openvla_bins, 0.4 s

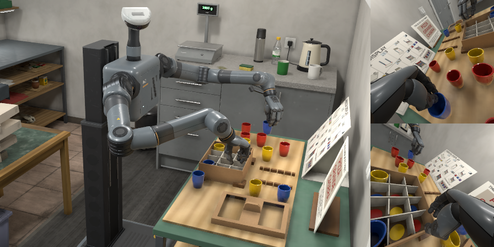R 202 146 1708, -1 89 45, 89 -19 40, 24, tips 17 27 123, 25 67 125, 6 67 124, -13 40 67. L 423 -1 2125, -9 94 32, -44 -32 84, 0, tips 17 -39 123, 24 -52 125, 6 -50 124, -13 -40 61. Base. Camera 878, 5 -93 -37

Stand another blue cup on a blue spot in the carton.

160 138 107 126 169 146 63 128 128 128 128 128 128 128 128 128 128 128 128 90 111 76 128 128 128 0 129 125 126 128 131 127 128 130 127 128 128 127 128 128 128
